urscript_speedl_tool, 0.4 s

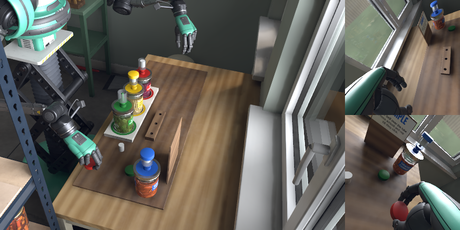R -232 885 743, 3 100 -2, 87 -4 -49, 38, tips 15 21 124, 24 74 125, 6 74 125, -10 43 55, -22 42 50. L 89 695 1256, 0 100 0, -50 0 86, 38, tips 15 -20 124, 24 -73 125, 6 -73 125, -10 -40 66, -21 -39 60. Base. Camera 963, 5 65 75, 100 -7 0

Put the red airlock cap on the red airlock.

speedl(in_tool([0.094, -0.014, -0.209, -0.01, 0.00, -0.09]), a=5) # right
rq_move(194) # right
set_thumb([0.000, 0.000, 0.000]) # right
set_index([0.000, 0.000, 0.000]) # right
set_middle([0.000, 0.000, 0.000]) # right
set_ring([0.000, 0.000, 0.000]) # right
set_little([0.000, 0.000, 0.000]) # right
speedl(in_tool([0.000, 0.000, 0.000, 0.00, 0.00, 0.00]), a=5) # left
rq_move(153) # left
set_thumb([0.000, 0.000, 0.000]) # left
set_index([0.000, 0.000, 0.000]) # left
set_middle([0.000, 0.000, 0.000]) # left
set_ring([0.000, 0.000, 0.000]) # left
set_little([0.000, 0.000, 0.000]) # left
set_base([0.000, 0.000, 0.000])
